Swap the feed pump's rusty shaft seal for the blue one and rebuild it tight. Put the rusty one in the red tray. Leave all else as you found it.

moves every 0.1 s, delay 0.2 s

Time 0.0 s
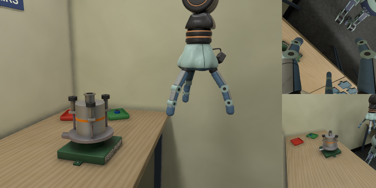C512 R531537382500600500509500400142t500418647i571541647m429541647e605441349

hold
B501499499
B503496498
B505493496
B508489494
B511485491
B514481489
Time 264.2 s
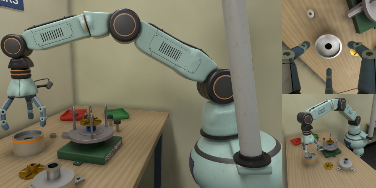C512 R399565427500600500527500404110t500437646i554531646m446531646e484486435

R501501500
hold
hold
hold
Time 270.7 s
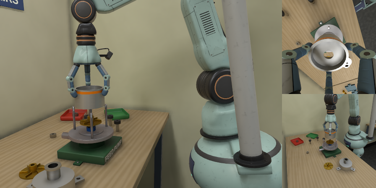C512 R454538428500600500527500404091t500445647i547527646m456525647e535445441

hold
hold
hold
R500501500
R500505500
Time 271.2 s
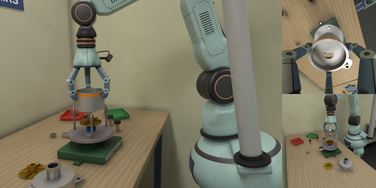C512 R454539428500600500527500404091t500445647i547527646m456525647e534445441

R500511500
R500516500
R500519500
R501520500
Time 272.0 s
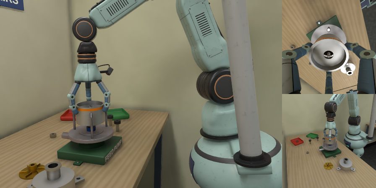C512 R454552428500600500527500404091t500445647i547527646m456525646e529447440

R500513500
R500509500
R500505500
R500503500t500516499i477489497m521489497
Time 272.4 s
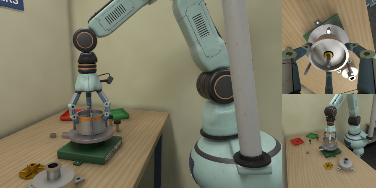C512 R454560428501600500527500404091t500445647i547527646m456525646e526448440

Rt500506500i492496500m507496500
Rt500499500i501501500m499501500
Rt500497500i503501500m497501500
Rt500495500i504502500m496502500
Rt500494500i505503500m492505500
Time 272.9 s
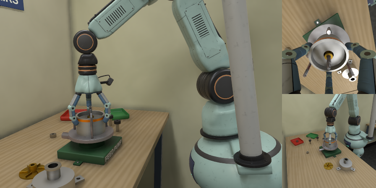C512 R454561428500600500527500404095t500443647i549528646m454526646e525449440

Rt500497500i503503500m494504500
hold
Rt500501500
hold
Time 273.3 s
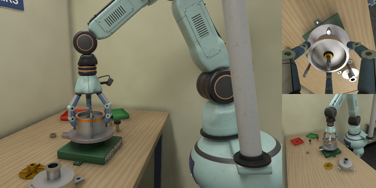C512 R454561428500600500527500404107t500438647i553531647m447531647e525449440

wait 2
R500495500
R500488500
R500476500
R500467500
R501466500
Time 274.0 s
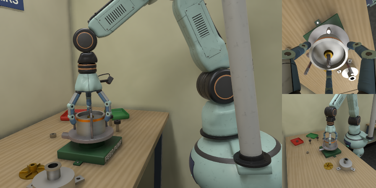C512 R454558428500600500527500404106t500439647i553531647m447531647e526448440

R500472499t500506500i495497500m505497500
R495483496t500512500i490494500m510494500
R489493490t500511500i490494500m511494500
R479498480t500507500i490494500m510494500
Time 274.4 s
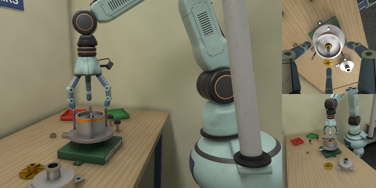C512 R454545428500600500527500404104t500440647i552530646m448530647e532446441

R470500471t500504500i490494500m510494500
R464502465t500503500i490494500m510494500
R461505463t500511500i490494500m510494500
R461514462t500512500i490494500m510494500
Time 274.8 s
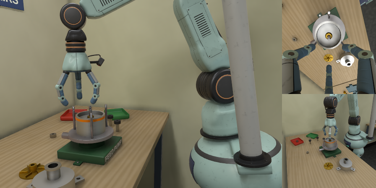C512 R445543420501600501527500404077t500451647i539523647m461523647e525449438

R461524462t500512500i490494500m511494500
R464535466t500513500i490494500m510495500
R470542472t500512500i496497500m505497500
R480544481t500506500i496498500m503498500
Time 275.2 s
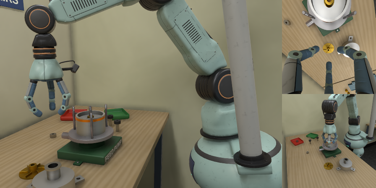C512 R428549402501600501527501404050t500464647i527516647m473516647e507461429

R490541491t500502499i497498499m503498499
R496533497t500507497i489494496m511494496
R499525500t500504499i496498499m504498499
R500516500t500508498i493496497m508496497
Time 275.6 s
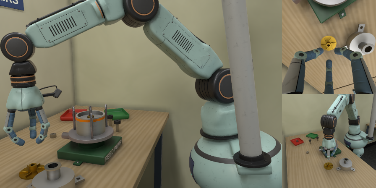C512 R419567394501600501527500404034t500474647i521512647m479512647e495473422

R500507500t500497502i505503502m495503502
Rm494503502
R500501501
hold
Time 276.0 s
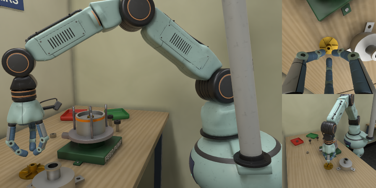C512 R419574393501600500527500404020t500480645i515509644m486509644e493476422

R500500500
hold
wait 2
R500500500500496500500
R500502500500490500500
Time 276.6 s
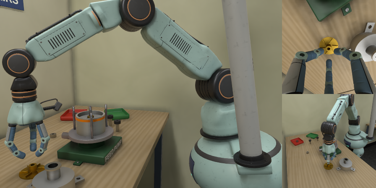C512 R419575393500600500527500404032t500476647i520512646m479512646e493476422

R499507500500484500500
R499513500500480500500
R500519500500486500500
R500521500500494500500
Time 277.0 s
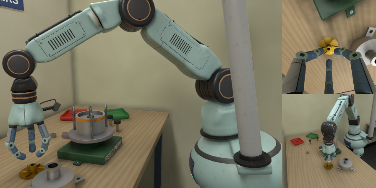C512 R419576393500600500540500408032t500476647i520512646m479512646e493476421

R500518500
R500514500
R500508500
R500504500t500506500i496498500m504498500
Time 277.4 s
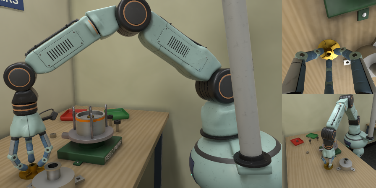C512 R419584393500600501552500415032t500476647i520512646m479512646e490480421

hold
Rt500506500i496498500m504498500
Rt500506500i496498500m504498500
Rt500506500i496498500m504498500
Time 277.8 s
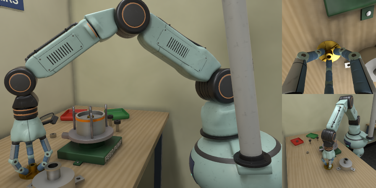C512 R419587393500600501552500414025t500480647i518511646m482511647e490481420

Rt500504499i496497500m504497500
Rt500504498i496497498m504497498
Rt500510494i489493493m511493493
Rt500516491i482489488m518490488
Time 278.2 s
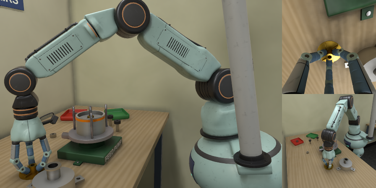C512 R419586393500600501552500414018t500485648i515510647m485509647e490481420

Rt500517491i481488487m519489488
Rt500516492i482488488
Rt500515492
Rm519490489
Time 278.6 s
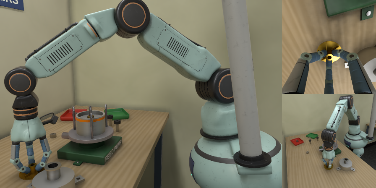C512 R419587393500600500552500414015t500486646i514509646m486508646e490481420

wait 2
R500498500
R500494500
R500486500t500513494i486488491m517492491
R500477500t500510495i489490493m514494493
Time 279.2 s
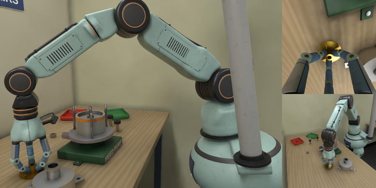C512 R419586393500600500552500414015t500486646i513509646m486508646e490481421

R501471500
R502469501t500512494i486489491m515493491
R505467505500501500500t500514493i483488490m517491490
R510467510500502500500t500515492i482487488m519490488
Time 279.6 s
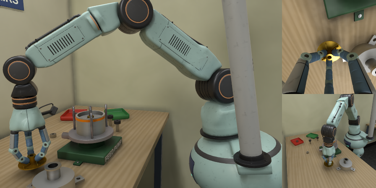C512 R419577393500600501552500414015t500486646i514509646m486508646e492477421

R517467517500504500500
R523468522500505500500
R527468526500506500500
R530468528500507499500
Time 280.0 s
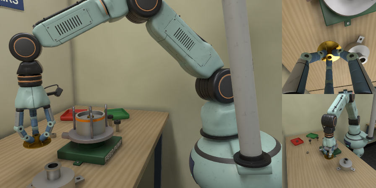C512 R423563398500600500549501413015t500486646i514509646m486508646e500468425

R530469529500507499500
R529472528500506499500
R529479528500506499500
R529486528500507500500
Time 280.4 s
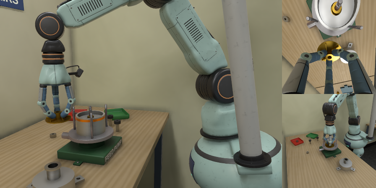C512 R436549410499600500540500408015t500486646i514509646m486508646e514455433

R527492527501507500500
R525497524501506499500
R519499518500504499500
R512500512500502499500
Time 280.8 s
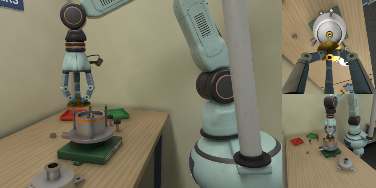C512 R448542422499600500531500405015t500486646i514509646m486508646e528447439

R506501506
R502502502
R500503500
R500504500
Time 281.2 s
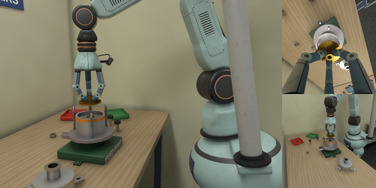C512 R454542428500600500527500404015t500486646i514509646m486508646e533445441

hold
hold
hold
R500500501
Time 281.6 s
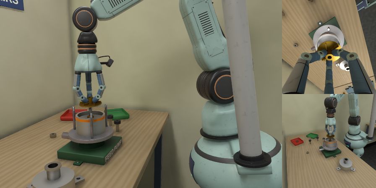C512 R454544428500600500527500404015t500486646i514509646m486508646e533445441

R499501501
R499502501
R499503501
R500505501
R500506500
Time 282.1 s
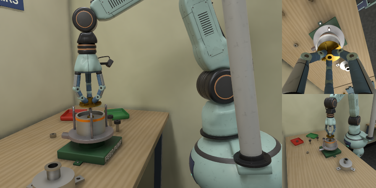C512 R454544429500600500527500404015t500486646i514509646m486508646e533446441

R500505500
R500503500
hold
hold
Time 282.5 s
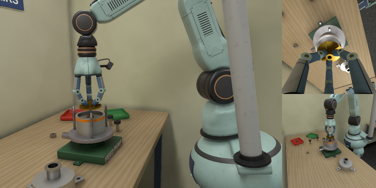C512 R454546429500600500527500404015t500486646i514509646m486508646e532446441

R500500500
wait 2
R500502500
R500506500
R500511500
R500514500
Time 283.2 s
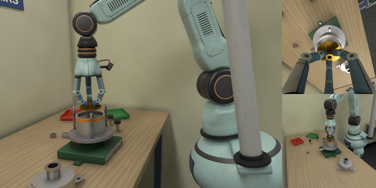C512 R454547429500600500527500404015t500486646i514509646m486508646e531446441

R500514500
R500511500
R500507500
R500504500t500511495i486490492m514492492
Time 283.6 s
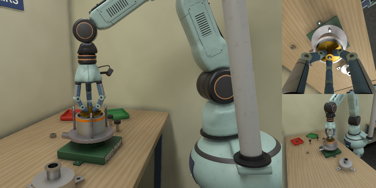C512 R454553429500600500527500404015t500486646i514508646m487508646e529447441

Rt500504499i495496498m505497498
Rt500499500i501501500m499501500
Rt500497500i503502500m497502500
Rt500495499i504502499m496503500
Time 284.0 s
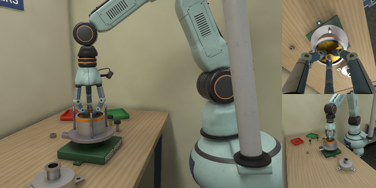C512 R454554429500600500527500404015t500485647i515509646m487508646e528447440

Ri503502500
Ri501501500m497501500
Ri499500500m499500500
hold
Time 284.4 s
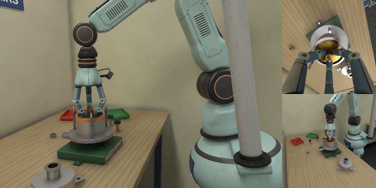C512 R454555429500600500527500404024t500481646i518511646m483511646e528447440

Rm501500500
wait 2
R500495500
R500489500
R500479500t500498501i501500501m499500501
R500471501t500495501i504502501m496502501
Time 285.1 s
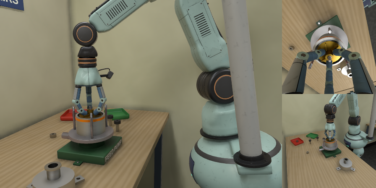C512 R454554429500600500527500404024t500480646i517511645m483511646e528447440

R498472502
R494478504500499500500
R483487511500495500500
R472497518500492500500i501500500m499500500
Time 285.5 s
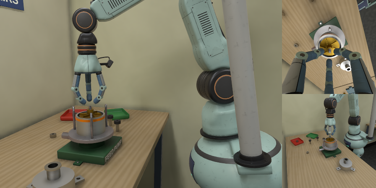C512 R454543429500600500527500404031t500476647i520512646m480512646e533446441

R462507525500490500500
R455515529500488500500
R453526530500487500500
R453535530500487501500
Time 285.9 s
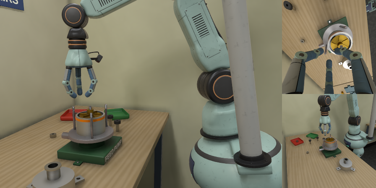C512 R442541436500600500537500407034t500475647i521513647m479513647e524449442

R452542531500487501500
R454543530500487501500
R462542525501489501500
R472540519501492502500
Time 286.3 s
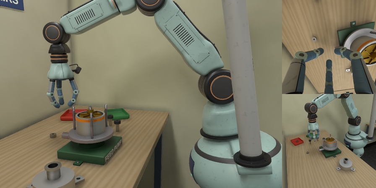C512 R421555450501600499555499416034t500475647i522513647m478513647e503464446

R483533511
R492523504500498501500
R498514501
R499507500
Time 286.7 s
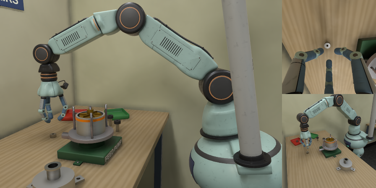C512 R408572458500600500565500424034t500475647i522513647m478513647e490479449

hold
hold
hold
hold
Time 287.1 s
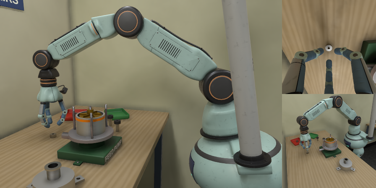C512 R408576458500600500565500424034t500475647i522513647m478513647e488481450

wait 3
R500504500
R500510500
R500517500
R499522500
R499521500
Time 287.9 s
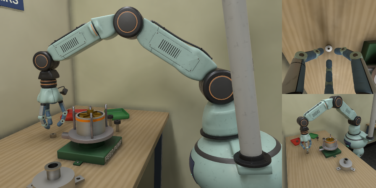C512 R408578458500600500565500424034t500475647i522513647m478513647e488482450

R500517500
R501510500
R500505500
R500502500
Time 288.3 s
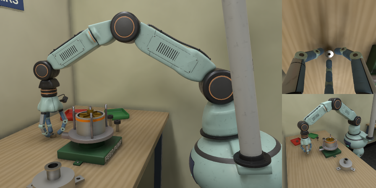C512 R407586458500600500565500424034t500475647i522513647m478513647e485485450

hold
hold
Rt500505500i496498500m504497500
hold
Rt500506500i496497500m504497500
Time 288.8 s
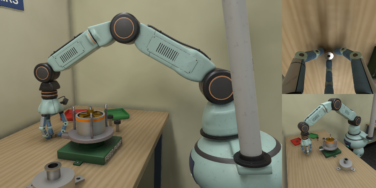C512 R408588458500600500565500424034t500475647i522513647m478513647e485486450

Rt500505500i496497500m505498500
Rt500505500i496497500m505498500
Rt500501500i495498500m501500500
Rt500506497i492496496m507495496
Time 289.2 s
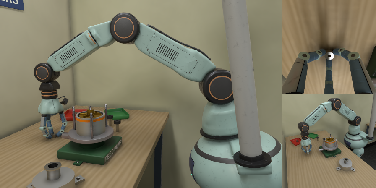C512 R408588458500600500565500424023t500481647i517510647m483510647e485486450

Rt500512494i485492491m515491491
hold
hold
hold
